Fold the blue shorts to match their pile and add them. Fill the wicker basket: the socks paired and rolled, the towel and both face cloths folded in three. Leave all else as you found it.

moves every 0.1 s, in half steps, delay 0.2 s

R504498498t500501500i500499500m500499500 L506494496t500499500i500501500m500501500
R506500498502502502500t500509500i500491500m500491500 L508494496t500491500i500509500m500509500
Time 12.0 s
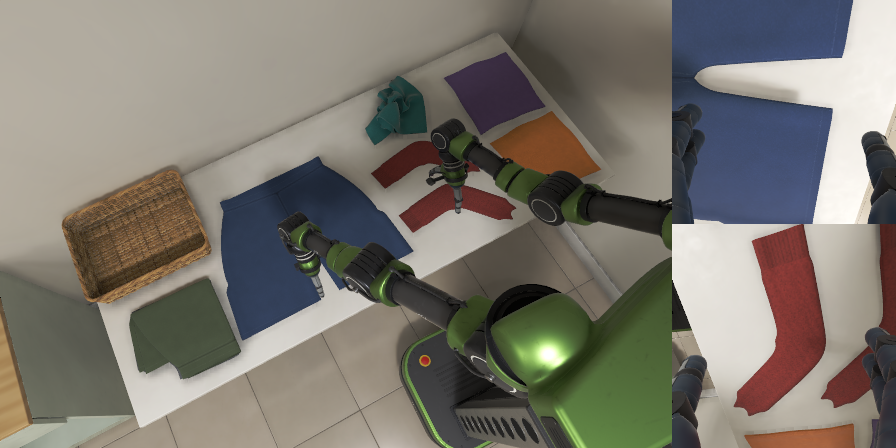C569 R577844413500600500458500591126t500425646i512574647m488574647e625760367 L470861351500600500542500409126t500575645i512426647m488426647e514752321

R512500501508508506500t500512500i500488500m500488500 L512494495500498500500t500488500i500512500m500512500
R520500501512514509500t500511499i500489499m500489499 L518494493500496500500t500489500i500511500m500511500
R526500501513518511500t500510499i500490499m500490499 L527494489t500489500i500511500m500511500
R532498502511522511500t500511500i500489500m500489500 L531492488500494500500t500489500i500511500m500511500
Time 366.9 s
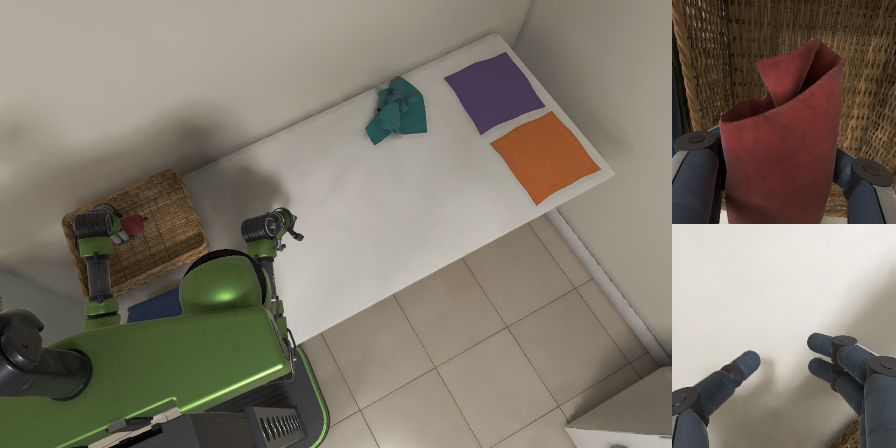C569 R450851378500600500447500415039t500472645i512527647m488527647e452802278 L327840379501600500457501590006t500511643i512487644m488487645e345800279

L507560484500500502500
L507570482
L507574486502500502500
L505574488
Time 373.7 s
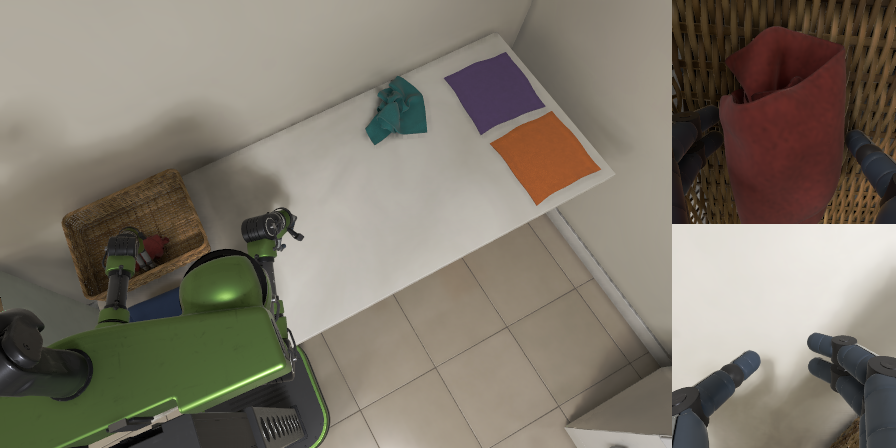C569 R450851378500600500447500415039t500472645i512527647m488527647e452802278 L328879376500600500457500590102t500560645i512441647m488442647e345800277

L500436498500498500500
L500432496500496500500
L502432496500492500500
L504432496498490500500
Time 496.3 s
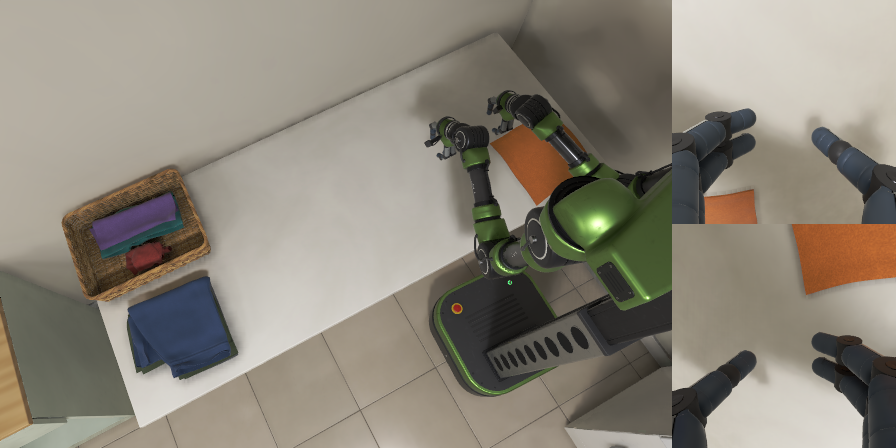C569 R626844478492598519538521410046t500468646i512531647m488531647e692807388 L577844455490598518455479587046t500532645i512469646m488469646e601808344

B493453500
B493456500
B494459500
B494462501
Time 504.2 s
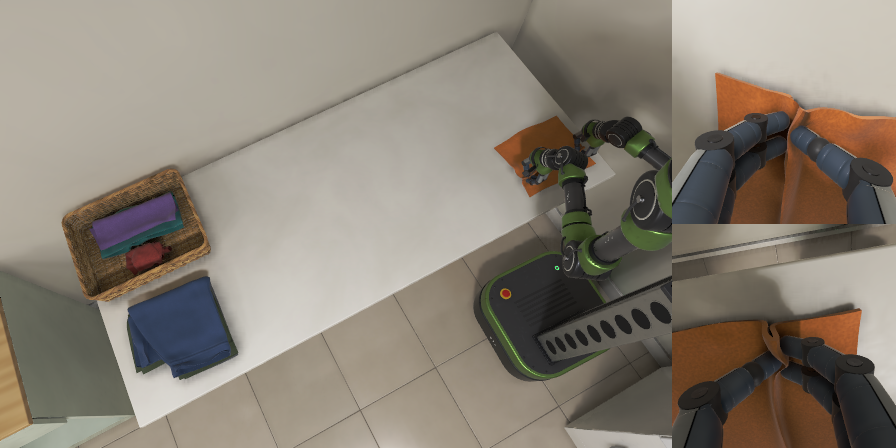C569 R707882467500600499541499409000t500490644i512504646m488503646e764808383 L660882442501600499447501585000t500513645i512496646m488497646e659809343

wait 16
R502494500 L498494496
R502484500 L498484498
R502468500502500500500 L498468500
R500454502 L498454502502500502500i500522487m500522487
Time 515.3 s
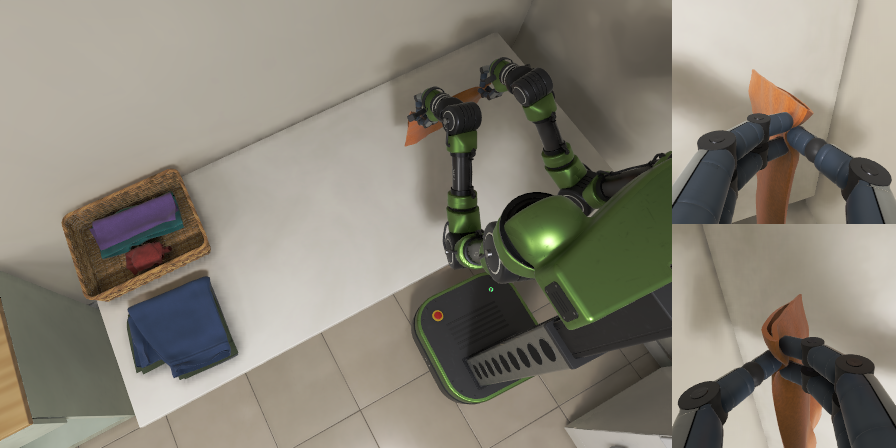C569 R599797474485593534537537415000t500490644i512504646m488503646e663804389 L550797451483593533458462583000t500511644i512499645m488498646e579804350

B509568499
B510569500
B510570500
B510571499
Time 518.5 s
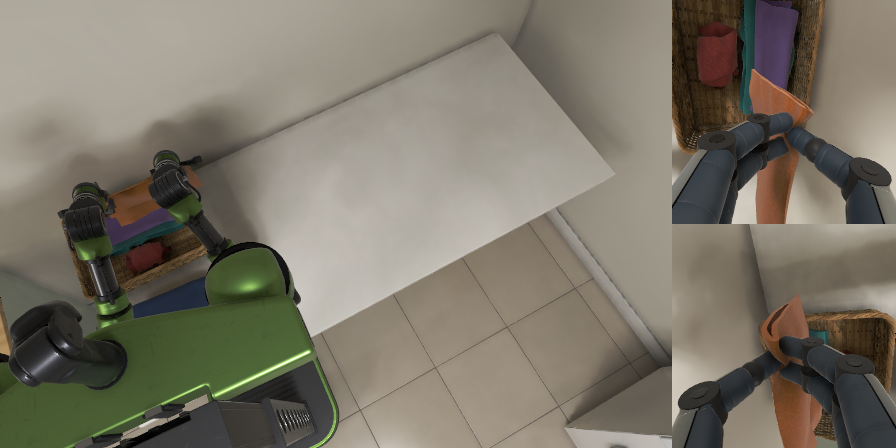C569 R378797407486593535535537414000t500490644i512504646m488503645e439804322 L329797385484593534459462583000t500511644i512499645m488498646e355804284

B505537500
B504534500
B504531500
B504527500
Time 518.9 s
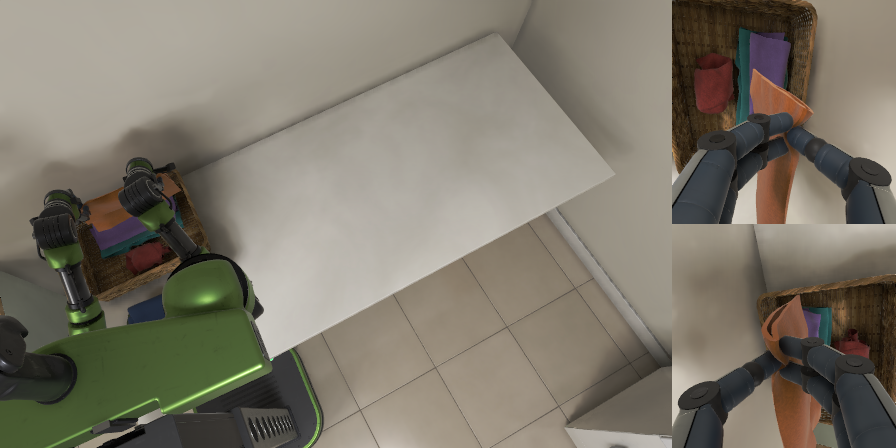C569 R361797403486593534535537414000t500490644i512504646m488503645e422804317 L312797381484593534459462583000t500511644i512499645m488498646e338804279

B504524499
B503521499
B502518500
B502515500
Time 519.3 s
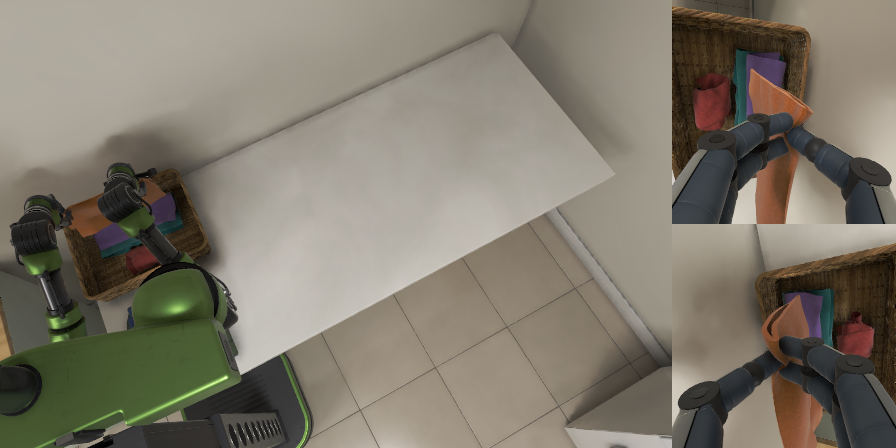C569 R350797399486593535535537414000t500490644i512504646m488503645e411804313 L301797378484593534459462583000t500511644i512499645m488498646e326804276

B502512500
B501508500
B500504500
hold
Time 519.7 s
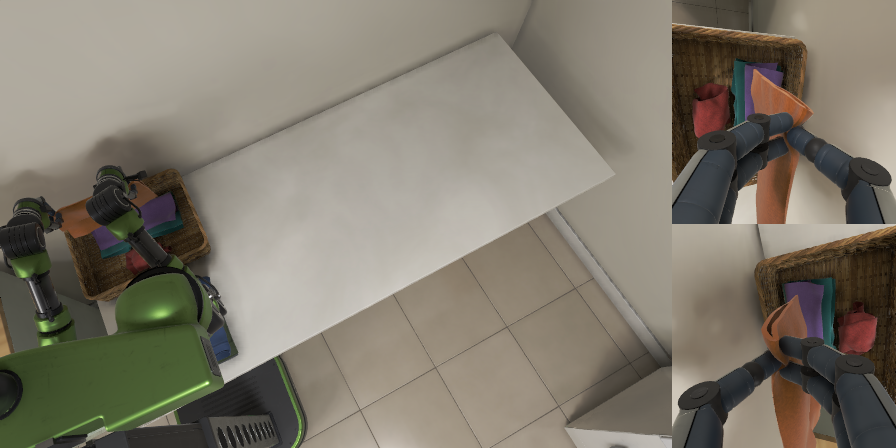C569 R344797398486593535535537414000t500490644i512504646m488503645e404804311 L295797376484593534459462583000t500511644i512499645m488498646e320804274

hold
hold
hold
hold
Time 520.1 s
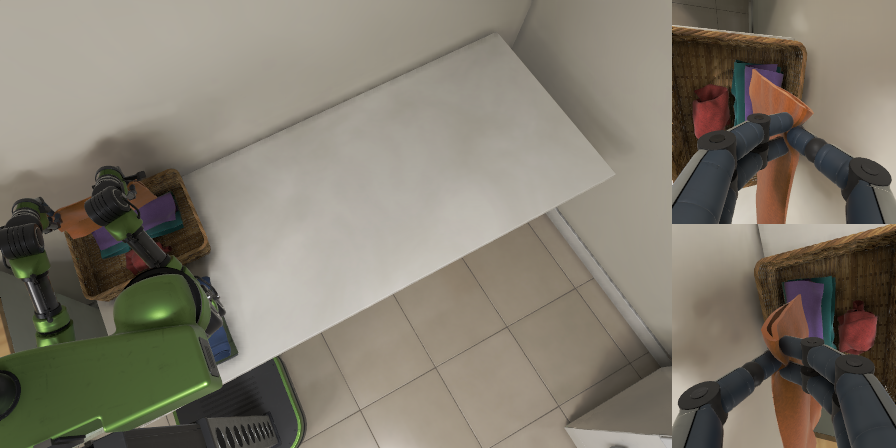C569 R344797398486593535535537414000t500490644i512504646m488503645e403804311 L295797376484593534459462583000t500511644i512499645m488498646e319804273

hold
hold
hold
hold
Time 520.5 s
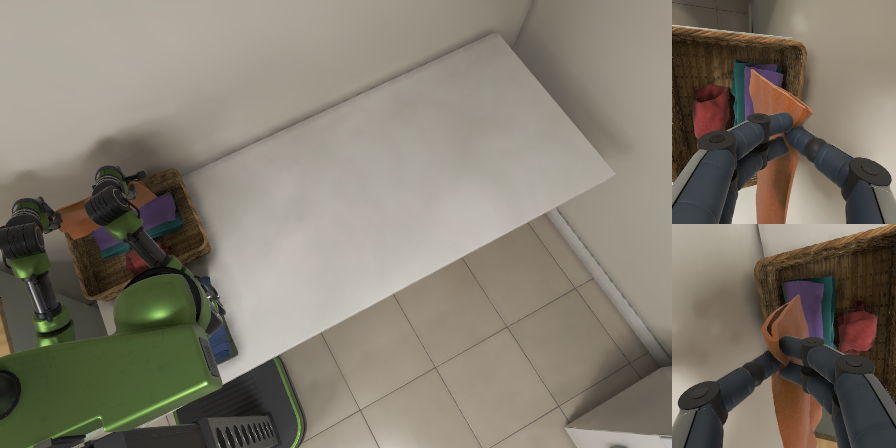C569 R344797398486593535535537414000t500490644i512504646m488503645e403804311 L295797376484593534459462583000t500511644i512499645m488498646e319804273

R508512494500502500500 L506512498500502500500
R515526491 L512528497
R521546487500506500500 L516546497500504500500
R523558485502506500500 L518558497500506500500
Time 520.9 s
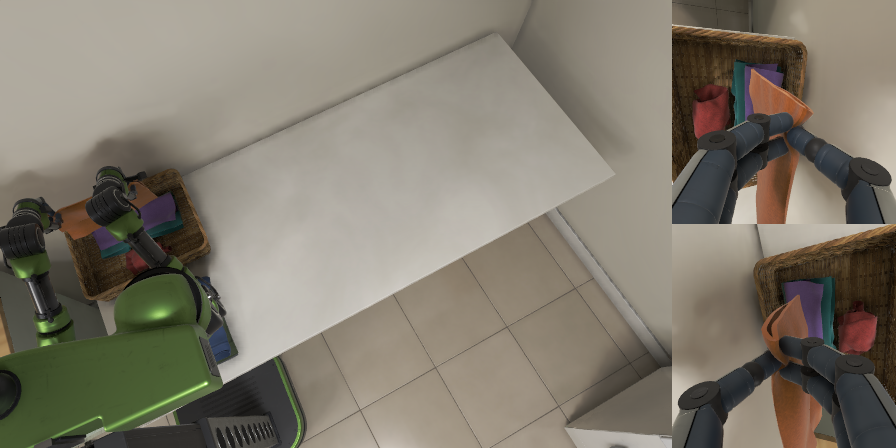C569 R345798397486593534535537414000t500490644i512504646m488503645e404804311 L296798376484593534460462584000t500511644i512499645m488498646e319804273

R521566485502508500500 L516566497500508500500
R519570487500508500500 L514570497500508500500
R511570487500508500500 L508572498500508500500
R507570488500506500500 L504570498502506500500
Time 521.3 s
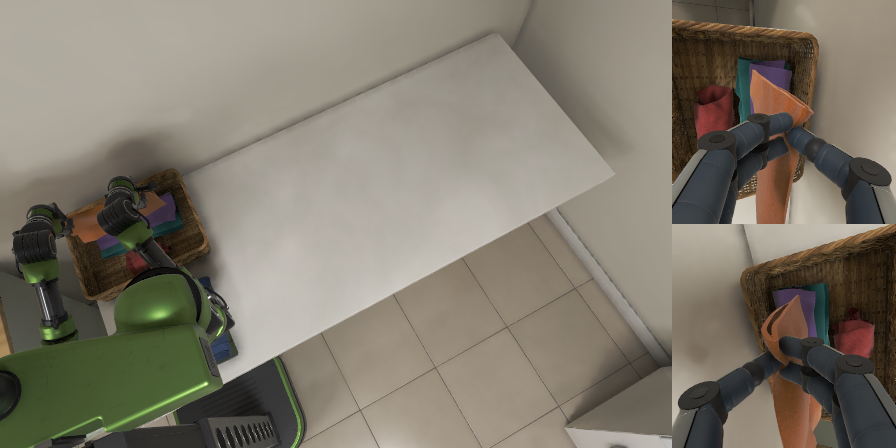C569 R348809395487593535531538413000t500490644i512504646m488503645e409807304 L298809376485593534463463585000t500511644i512499645m488498646e320806267

R505562490 L500560498502504500500
R502552492500504500500 L500548500502504500500
R500542498 L498540502
R498538504 L498538506
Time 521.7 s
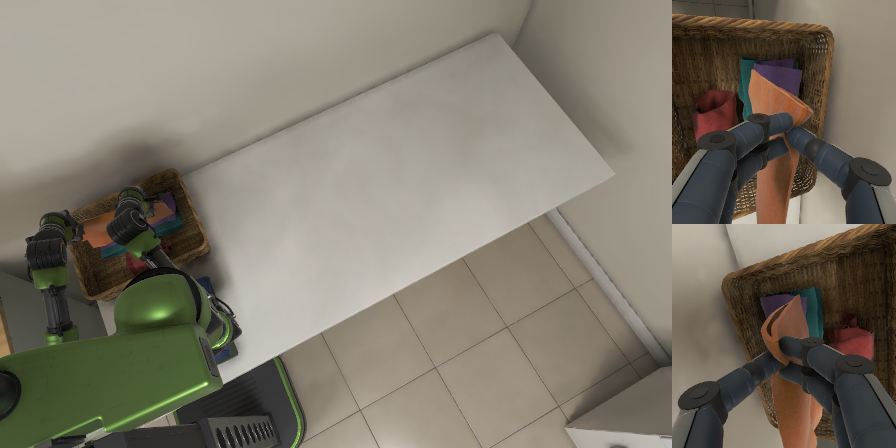C569 R350821394489593535528537412000t500490644i512504646m488503645e414808299 L299821376486593535466462586000t500511644i512499645m488498646e320807261

R495534510 L495534510
R495532514 L493532514
R493528520 L491528518
R491526524502498500500 L491526520500498500500
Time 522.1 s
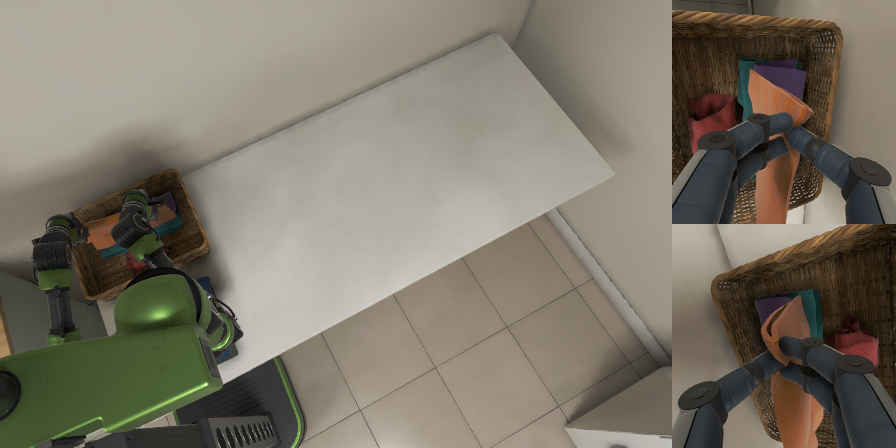C569 R349828395489593535527537411000t500490644i512504646m488503645e415808297 L299828377486593535467462587000t500511644i512499645m488498646e320808260

R489524525 L491524522
R488522527500496500500 L489522523500496500500
R488524531500496500500 L489524523
R486526533500494500500 L489526523500494500500
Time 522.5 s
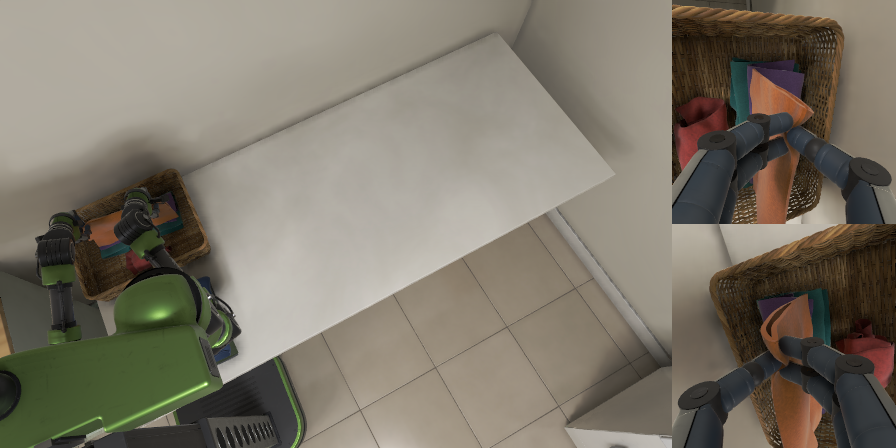C569 R347833399489593536528538412000t500490644i512504646m488503645e413808299 L297833381486593535466463586000t500511644i512499645m488498646e320807262

R486528533 L491528524
R486528533502494502500 L491530524500494500500
R486530533 L491530524502494500500
R486528529500496500500 L489528523
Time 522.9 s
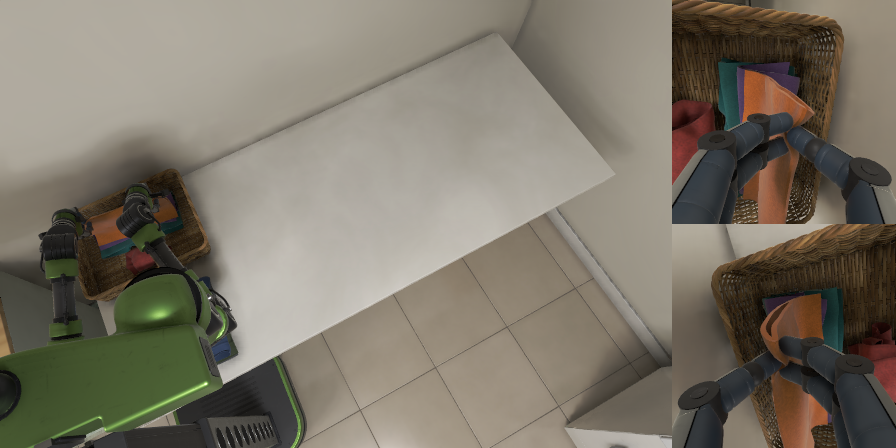C569 R345838405488593535531537412000t500490644i512504646m488503645e411807303 L295838386485593534463463585000t500511644i512499645m488498646e319806266

R491520520500496500500 L493520516
hold
hold
hold
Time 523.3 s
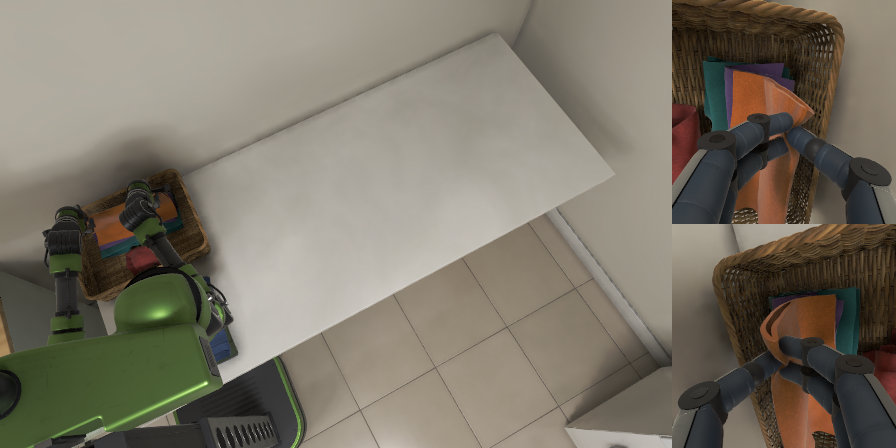C569 R342843411487593535533537413000t500490644i512504646m488503645e408806307 L293843390484593534461462584000t500511644i512499645m488498646e319805270

hold
hold
hold
hold
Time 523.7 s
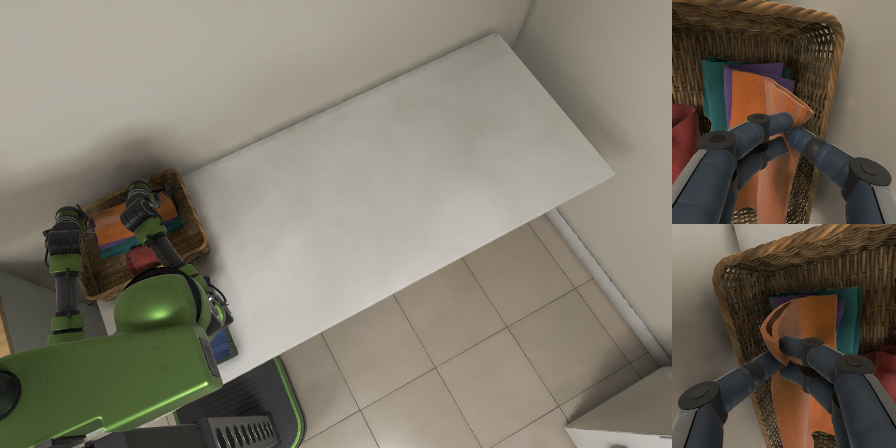C569 R342843411486593535533537413000t500490644i512504646m488503645e408806307 L293843390484593534462462584000t500511644i512499645m488498646e319805270

hold
R495506510 L496506508
R491514520 L491514518
R488518527 L486518527
R488518529 L486520529
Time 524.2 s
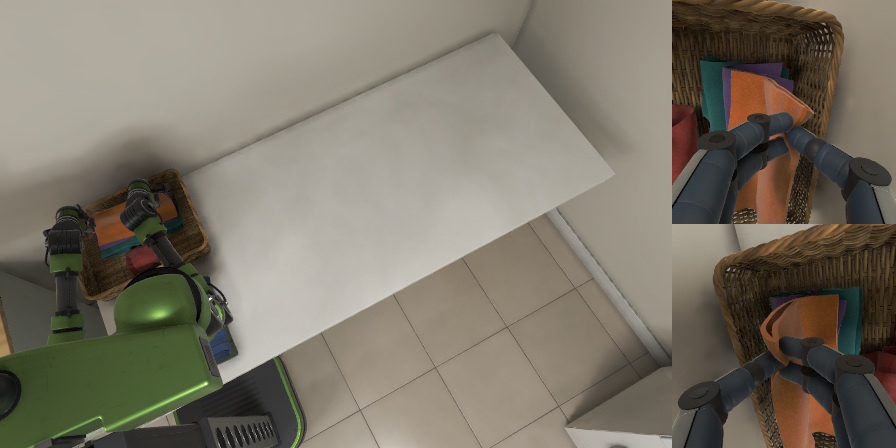C569 R342843412486593535533538413000t500490644i512504646m488503645e408806308 L293843391484593534462462584000t500511644i512499645m488498646e319805270

R489516525 L489516525
R491516520 L491516520
R496516508 L496516508
R502518498 L500518496
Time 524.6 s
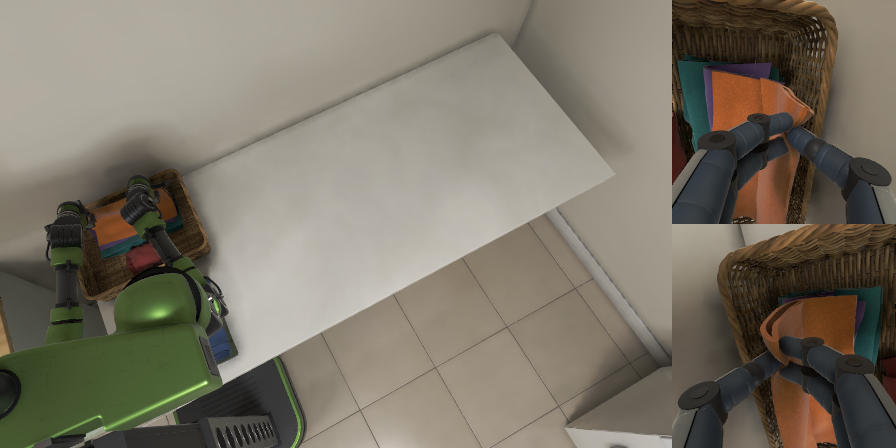C569 R340847417487593535533537413000t500490644i512504646m488503645e405804312 L290847396485593534462462584000t500511644i512499645m488498646e318803276

R507520486 L507520486
R509520478 L509520480
R512524473 L512524473
R514526471 L512526469
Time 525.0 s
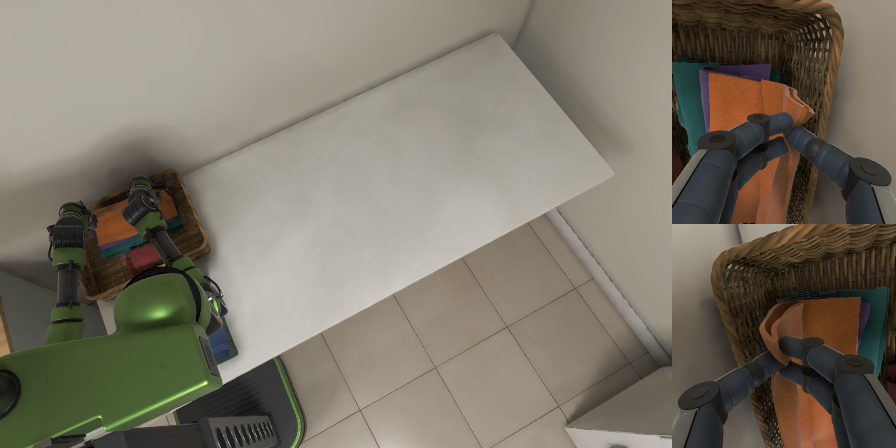C569 R340851417487593535533537413000t500490644i512504646m488503645e405804313 L290851396484593534462462584000t500511644i512499645m488498646e317803276

R514530469 L514530469
R514530469 L514530469
R509520478 L509520478
hold
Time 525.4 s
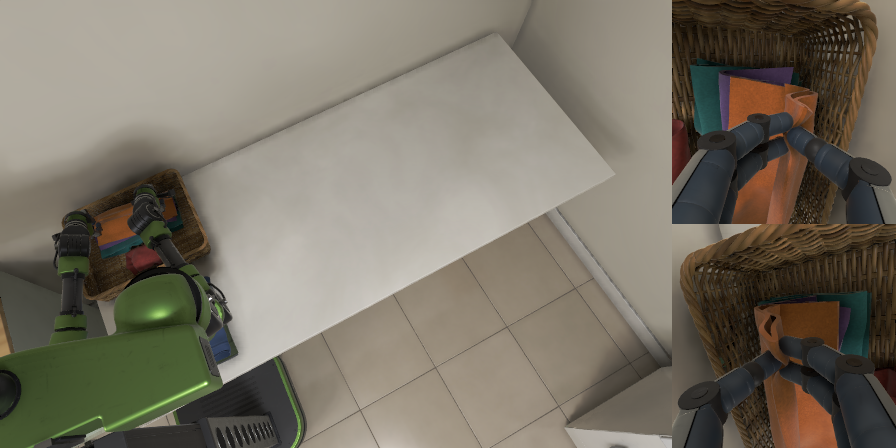C569 R342856412486593535533537413000t500490644i512504646m488503645e408806308 L292856391484593534462462584000t500511644i512499645m488498646e318805271

hold
hold
hold
R500482498 L502482498
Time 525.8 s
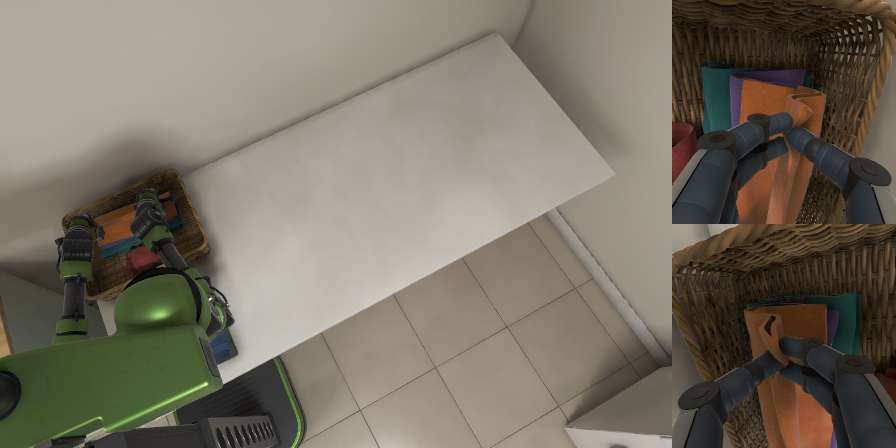C569 R343858410486593535533537413000t500490644i512504646m488503645e409806306 L293858389484593534462462584000t500511644i512499645m488498646e319805269

R500464498 L502464498
R500448498 L502448498
R502442498 L500442500
R500438502 L498438502
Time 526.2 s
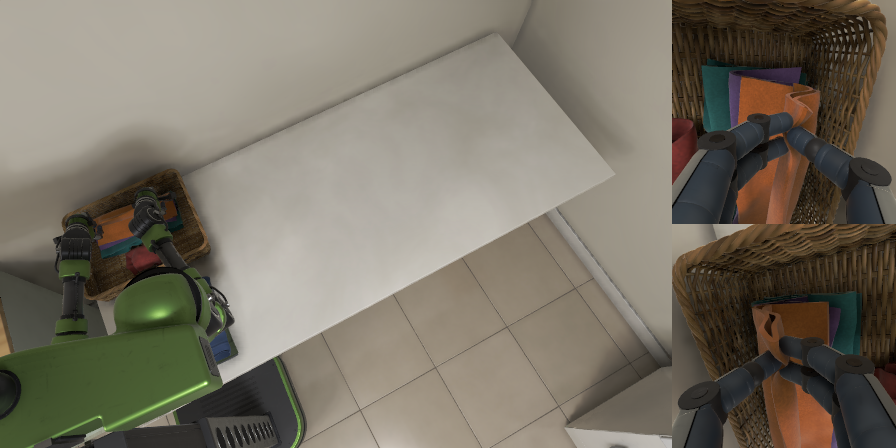C569 R343854410486593535533537413000t500490644i512504646m488503645e409806306 L293854389484593534462462584000t500511644i512499645m488498646e319806269

R498438506 L498438504
R496442508 L496442508
R495450510 L495450510
R495462512 L495460512
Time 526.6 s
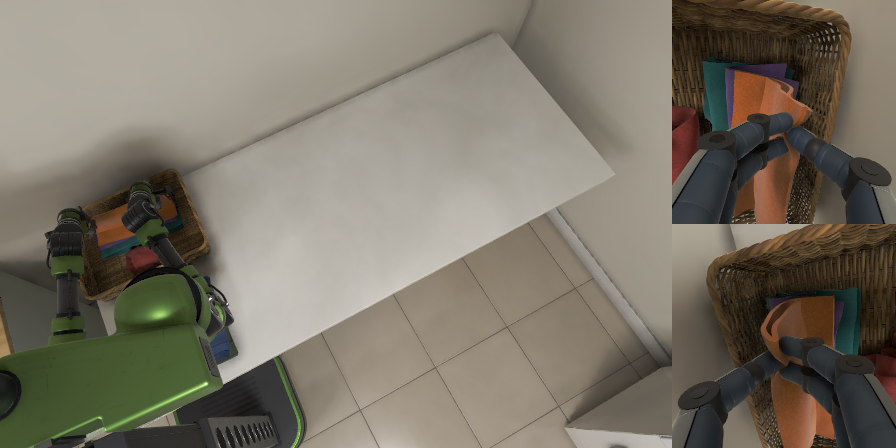C569 R342844411486593535533538413000t500490644i512504646m488503645e409806307 L293844390484593535462462584000t500511644i512499645m488498646e319805269

R495472512 L495472512
R498482508 L496482508
hold
hold
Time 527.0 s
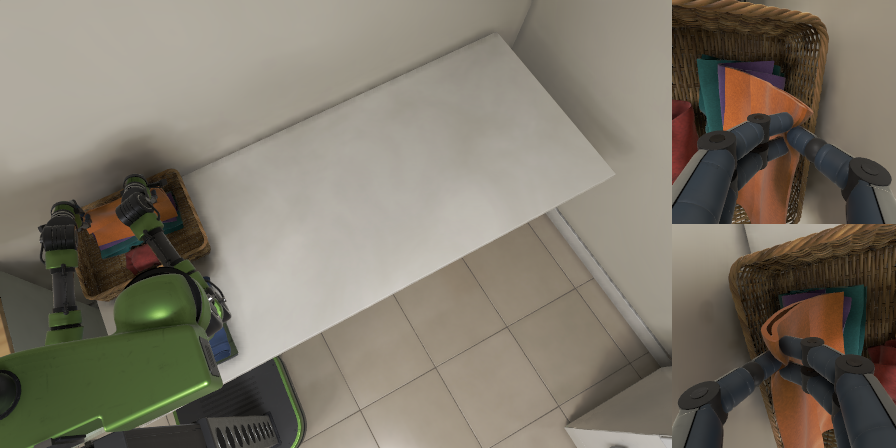C569 R341837413486593535533537413000t500490644i512504646m488503645e407805309 L292837392484593534462462584000t500511644i512499645m488498646e318804272

hold
hold
hold
hold
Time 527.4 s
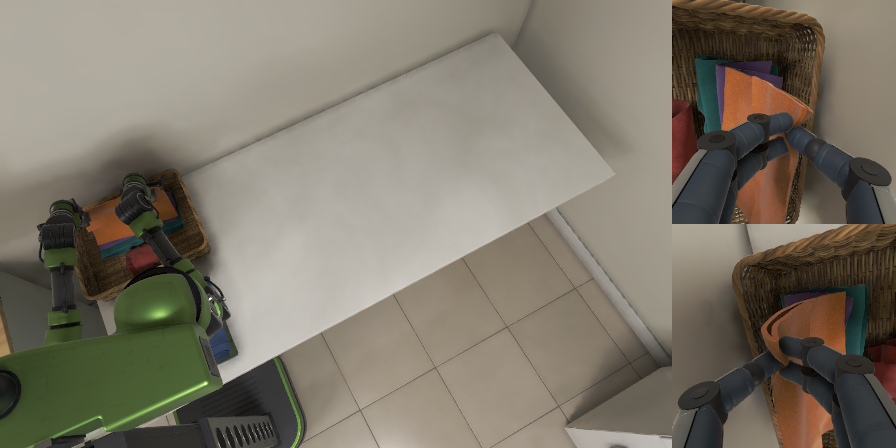C569 R341837413486593535533537413000t500490644i512504646m488503645e406805310 L292837392484593534462462584000t500511644i512499645m488498646e318804273

hold
hold
R495494510 L495494510
R491492522 L491490522
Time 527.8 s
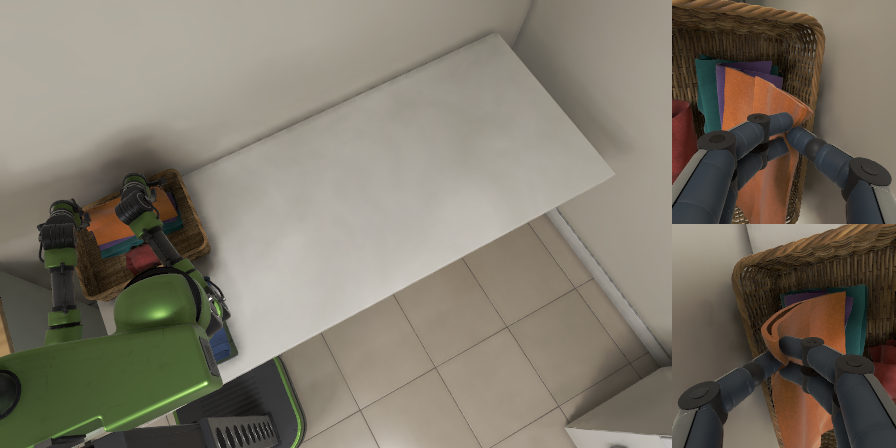C569 R341837413486593535533537413000t500490644i512504646m488503645e406805310 L292837392484593534462462584000t500511644i512499645m488498646e318804273

R486490531 L486490531
R484494533 L484494533
R486500529 L486500529
R489506523 L489506523
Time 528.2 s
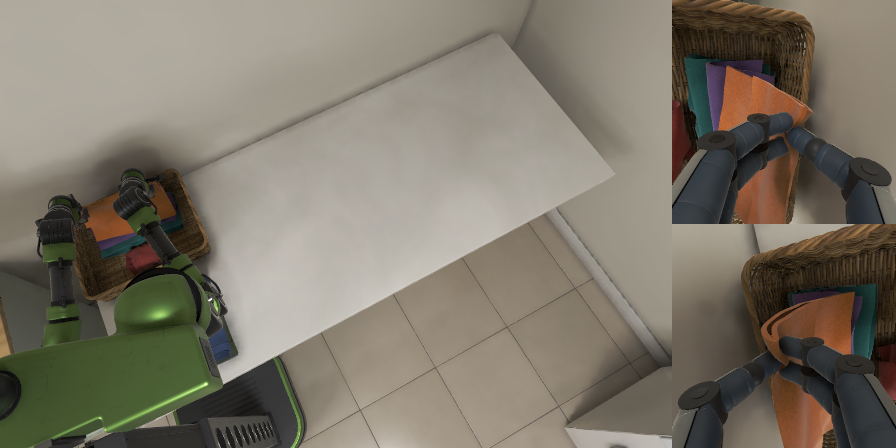C569 R340836417487593535533537413000t500490644i512504646m488503645e405804313 L290836396484593534462462584000t500511644i512499645m488498646e317803277

R495518512 L495520510
R500528500 L500528500
R502524494 L502524494
R502512494
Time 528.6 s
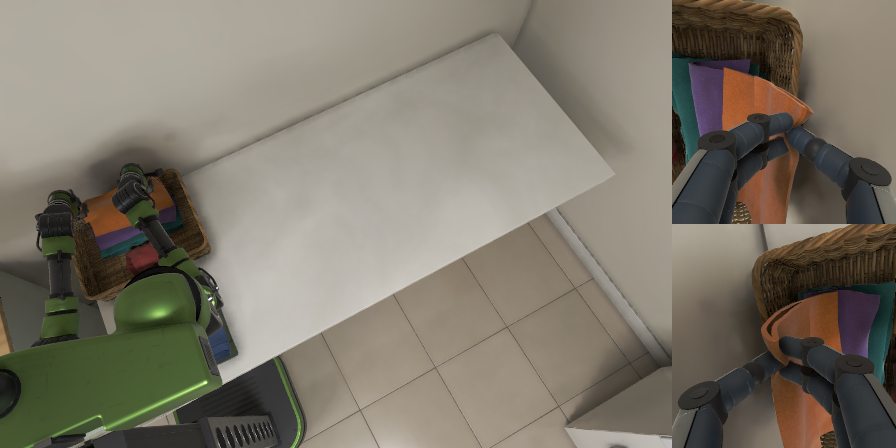C569 R338838421487593535533537413000t500490644i512504646m488503645e402802317 L288838400484593534461462584000t500511644i512499645m488498646e316801281

hold
hold
hold
hold
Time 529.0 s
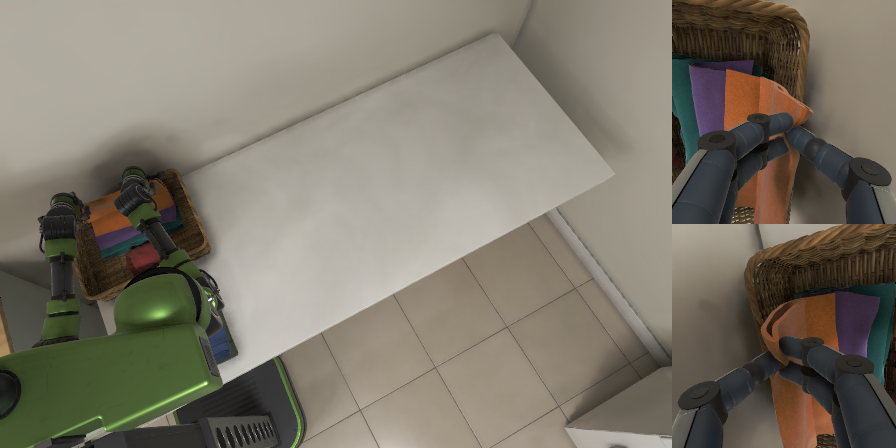C569 R338841421486593535533537413000t500490644i512504646m488503645e402803316 L288841400484593534462462584000t500511644i512499645m488498646e316801280

hold
hold
L502498498
hold
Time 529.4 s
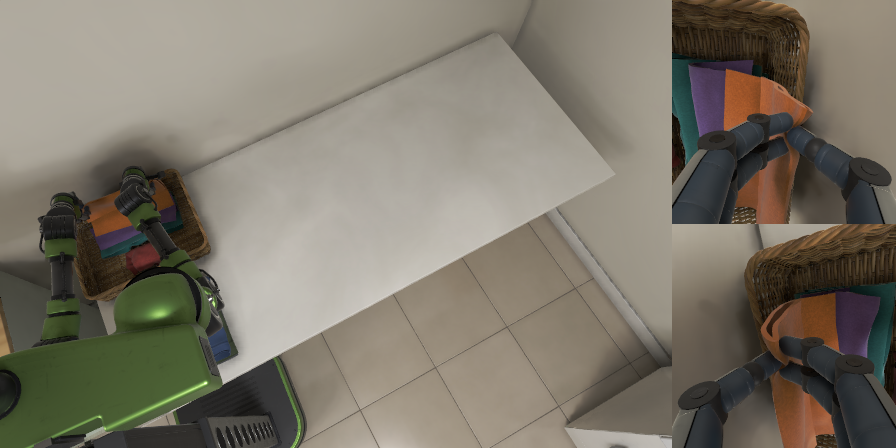C569 R338841421486593535533537413000t500490644i512504646m488503645e402803316 L288841400484593534462462584000t500511644i512499645m488498646e316802280

R505484490 L505484490
R509466480 L509464480
R514450467500502500500 L514450471
R516444459500504500500 L516446465500502500500
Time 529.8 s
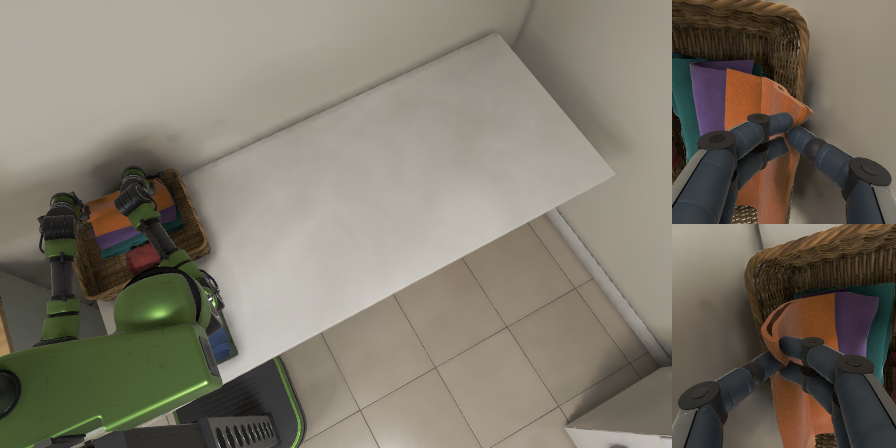C569 R338839420486593535533537413000t500490644i512504646m488503645e403803316 L289839399484593534462462584000t500511644i512499645m488498646e317802280

R519448453 L516450459498504500500
R521454451500504500500 L516454457498504500500
R525464445500506498500 L519464453500506500500
R525470441500506500500 L521470451500506500500
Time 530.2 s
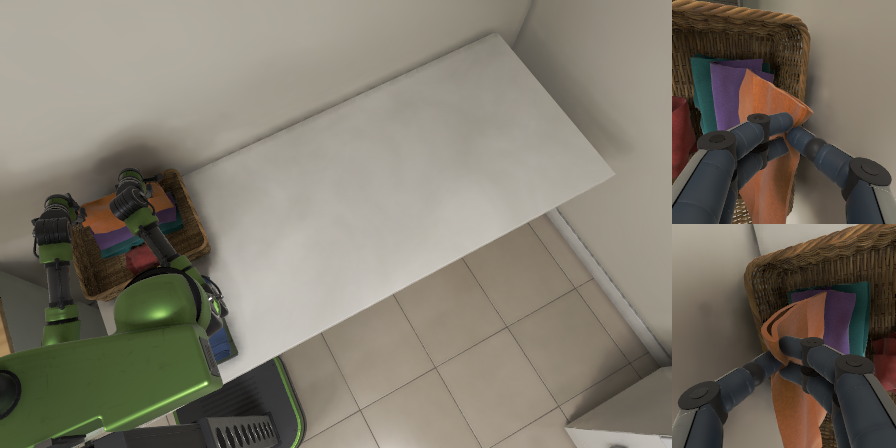C569 R341830413487593535531538413000t500490644i512504646m488503645e405804312 L292830393485593534463462585000t500511644i512499645m488498646e318803276

R525480441500506500500 L523480449
R525488443 L521488453500504500500
R521496453500504498500 L518496459
R514500465 L514502469
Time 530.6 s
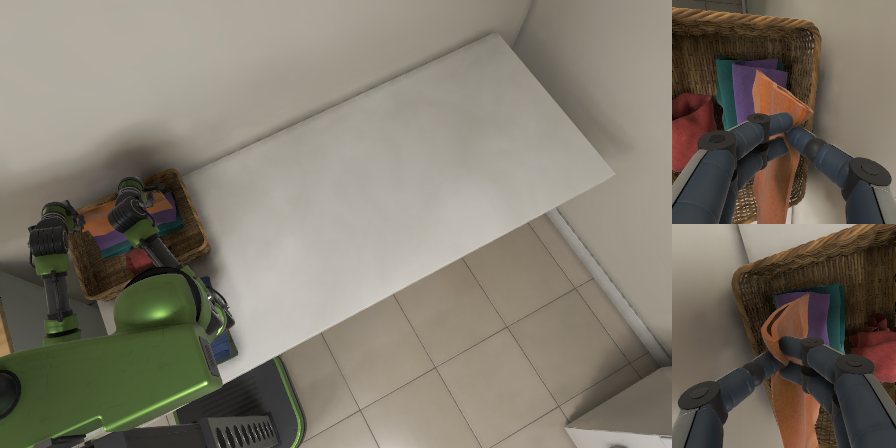C569 R346825403488593536528538412000t500490644i512504646m488503645e409807305 L295825385486593535465462586000t500511644i512499645m488498646e319806269

R509502478 L509502480500502500500
hold
hold
hold
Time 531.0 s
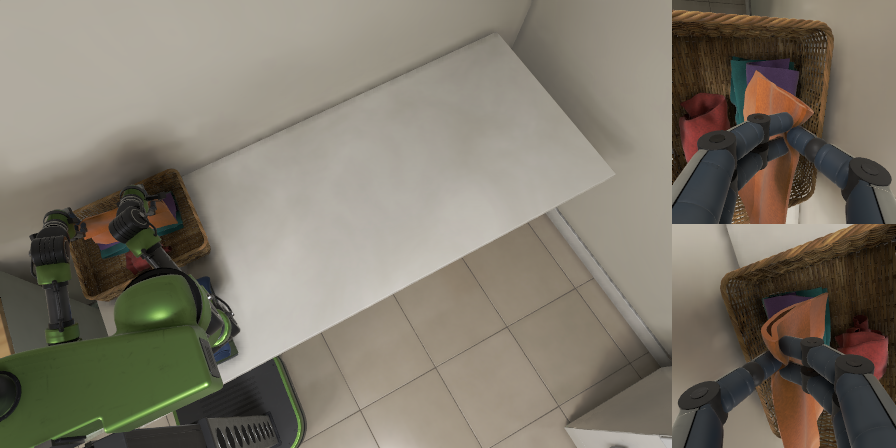C569 R348825398489593536527538411000t500490644i512504646m488503645e413808300 L297826380486593535466462586000t500511644i512499645m488498646e320807263

hold
hold
hold
hold
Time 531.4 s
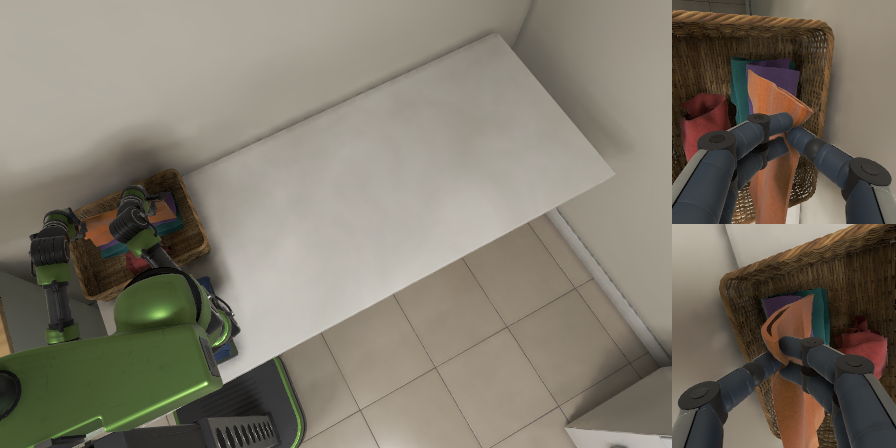C569 R348826398489593536527537411000t500490644i512504646m488503645e413808300 L297826380486593535467462586000t500511644i512499645m488498646e320807263

hold
R500500500
R498504508500496500500 L500502502500496500500
R493510518500494500500 L498508504500492500500
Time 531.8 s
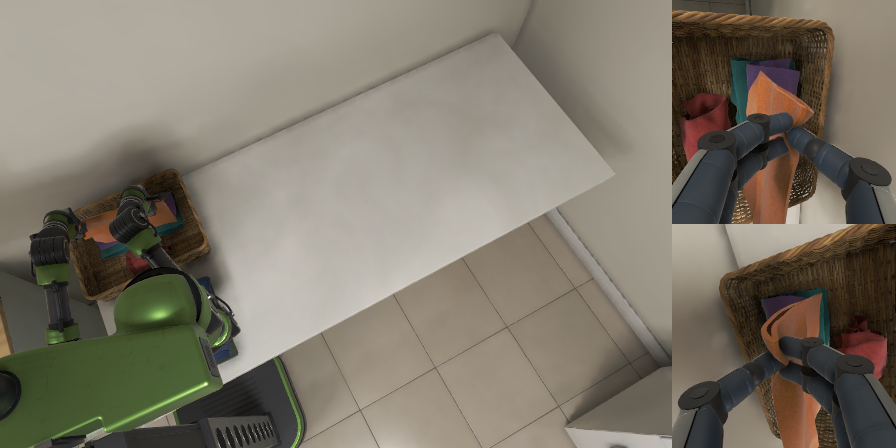C569 R348826397489593536527537411000t500490644i512504646m488503645e413808300 L297826380486593535467462586000t500511644i512499645m488498646e320807263

R491514524500492500500 L496514508500492500500
R491518524500492502500 L495520510500492500500
R491520524500492502500 L495522512500494500500
R491522522 L495524514500494500500
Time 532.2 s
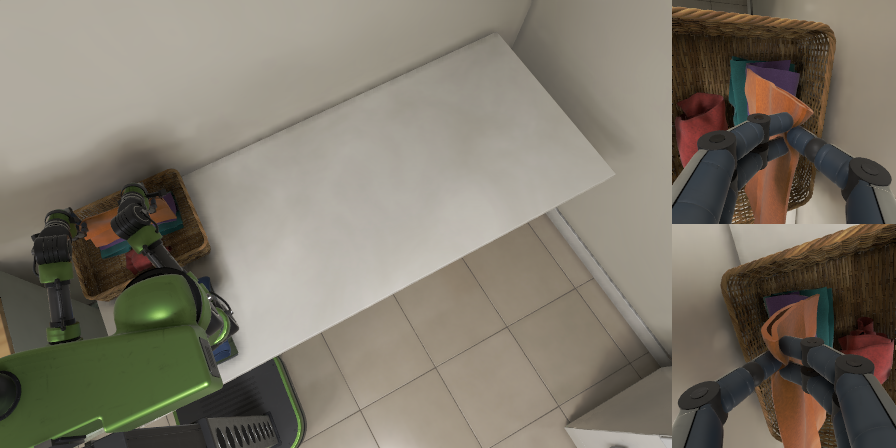C569 R347828401488593535531537412000t500490644i512504646m488503645e412807302 L297828381485593534463463585000t500511644i512499645m488498646e320807264

R491524524502496500500 L491522516
R489524523 L491524520
R489526523 L489524523
R489526525500500500500 L489526525
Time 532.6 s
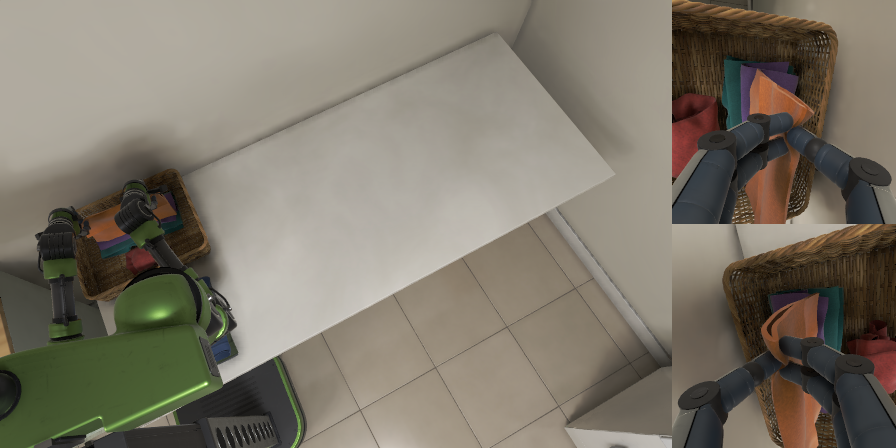C569 R345832405486593535533537413000t500490644i512504646m488503645e411807304 L296832384484593534461463584000t500511644i512499645m488498646e320806266

R488528527 L486528527
R488528527 L488530527
R488528527 L488528527
R491526526 L491526524
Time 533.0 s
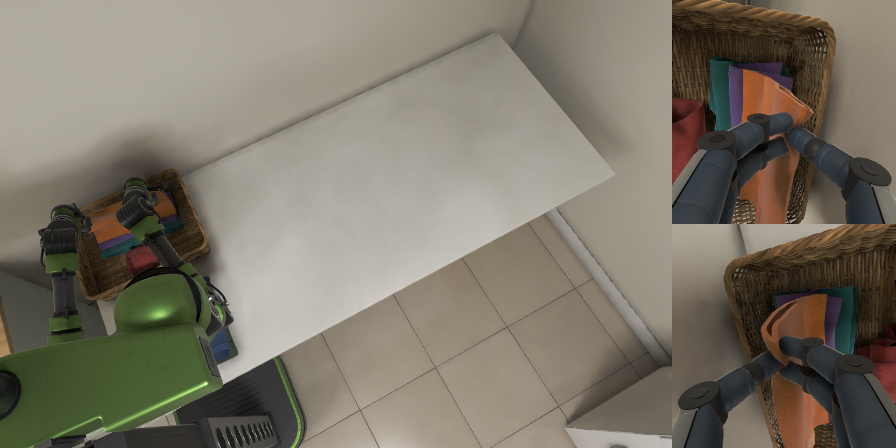C569 R343837410487593535534537413000t500490644i512504646m488503645e408806307 L293837389484593534461463584000t500511644i512499645m488498646e319805270

R493516518 L493516516
hold
hold
hold
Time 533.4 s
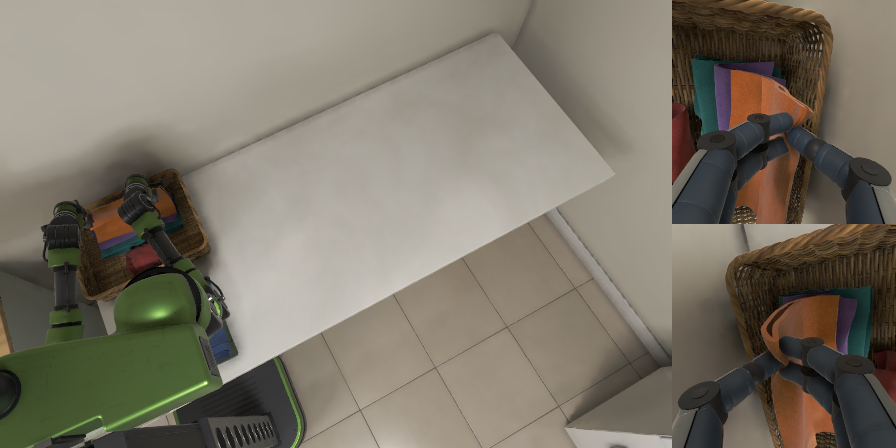C569 R341841415487593535534537413000t500490644i512504646m488503645e406805311 L292842393484593534461463584000t500511644i512499645m488498646e318804274

hold
L500498498
hold
hold
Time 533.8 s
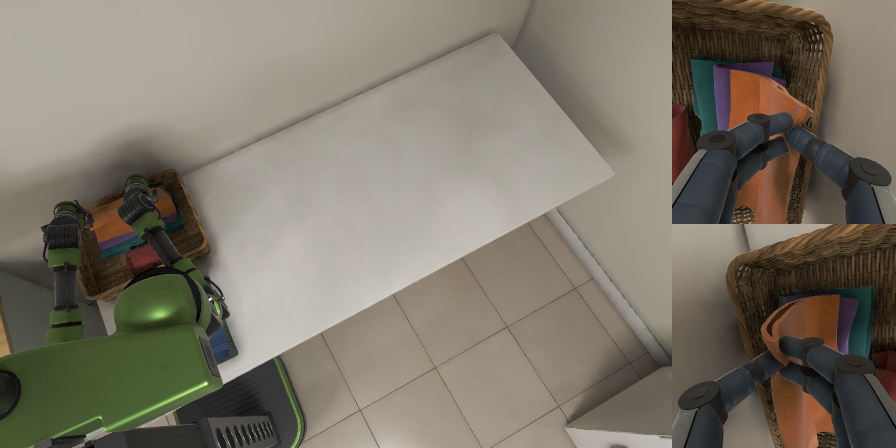C569 R341841415486593535534537414000t500490644i512504646m488503645e406805311 L292842393484593534461463584000t500511644i512499645m488498646e318804274

hold
R496506508 L496502508
R493514516 L493506516
R491520522 L491510522
R493522518 L491512520
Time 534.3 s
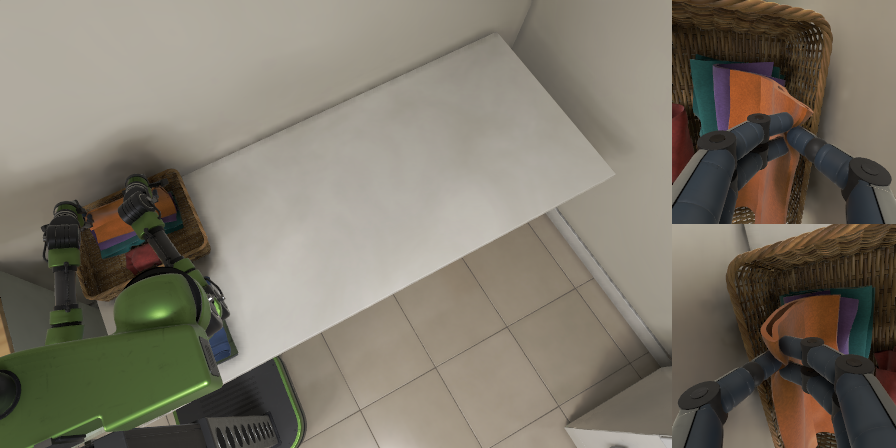C569 R341842415486593535534537414000t500490644i512504646m488503645e406805311 L291842394484593534461463584000t500511644i512499645m488498646e318804274

R496522508 L496512508
R500520496 L500512496
R507516484 L507510484
R511512475 L511510475
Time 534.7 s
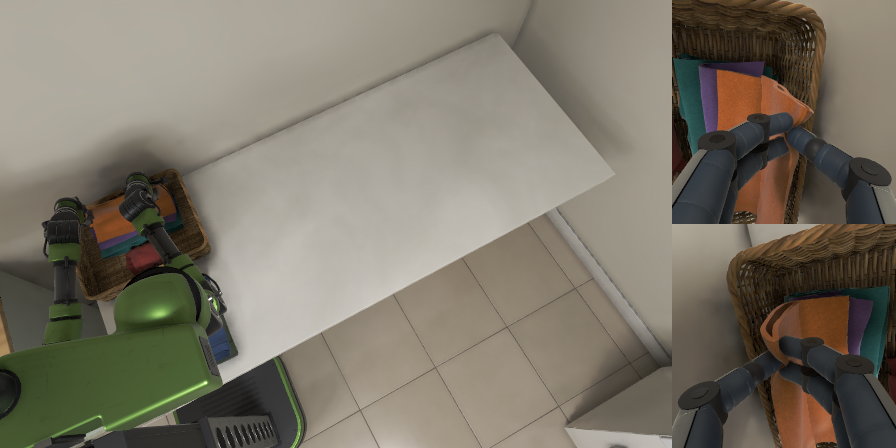C569 R339846418487593535534537413000t500490644i512504646m488503645e404804314 L290844397484593534461463584000t500511644i512499645m488498646e317803278

R514512471 L514512471
R514514469 L514516467
R514518469 L514518469
R514520469 L514524467
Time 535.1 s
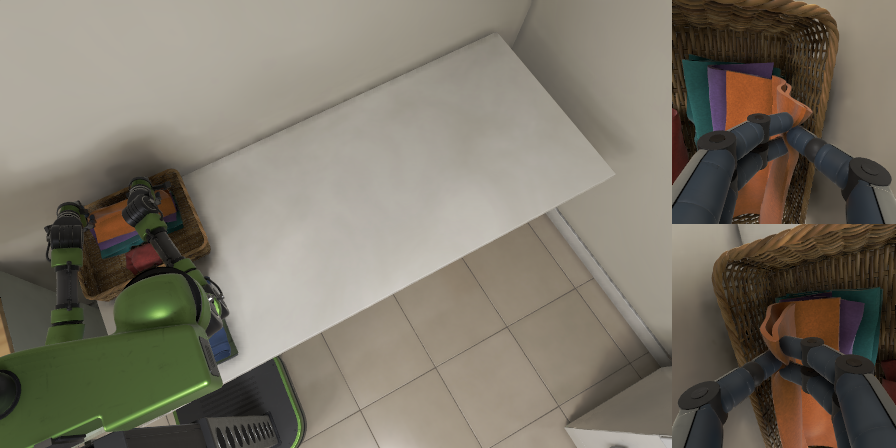C569 R341849415486593535534537414000t500490644i512504646m488503645e406805311 L291846394484593534461463584000t500511644i512499645m488498646e318804274

R514522469 L512528471
R514524473 L512528473
R509516480 L509520480
L505510488
